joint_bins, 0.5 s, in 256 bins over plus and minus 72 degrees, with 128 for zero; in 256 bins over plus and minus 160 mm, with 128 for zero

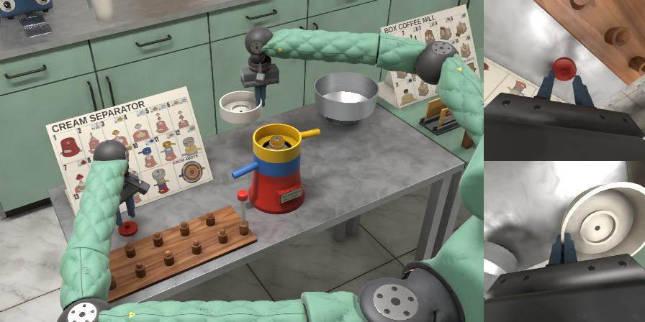R joints 107 15 -100 65 -74 90 -115, 948 15 178, 1 0 -100, 27 96 0, 3. L joints 92 66 -88 93 -89 93 -129, 796 535 51, 0 0 -100, -41 91 -1, 35. Torso joints 461. Base. Camera -320 736 1046, 71 -36 -60, -48 -88 -3

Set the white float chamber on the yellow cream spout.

138 135 132 148 134 133 142 0 128 128 128 128 128 128 128 82 129 128 128 128
